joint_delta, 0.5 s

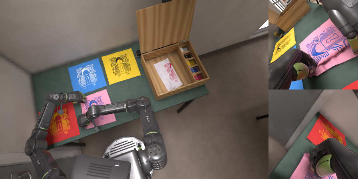R joints 59 11 -85 94 66 -54 -11, 364 132 12, 1 0 -100, -1 100 0, 0, tips 17 47 117, 20 57 122, 5 56 122, -13 61 122, -28 64 109. L joints 59 32 -63 68 96 -72 -67, 529 133 24, 0 0 -100, 2 100 0, 0, tips 15 -58 121, 22 -66 126, 3 -62 124, -13 -59 121, -27 -60 109. Torso joints 414. Base. Camera 100 -162 1194, 32 -8 -95, -33 -94 -3

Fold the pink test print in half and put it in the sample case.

R497500499497499503498500t502515495i499486497m500489499r500490499l501490500 L500500500500500500500500t504476486i497522493m501507497r500499500l500500500 B500500500
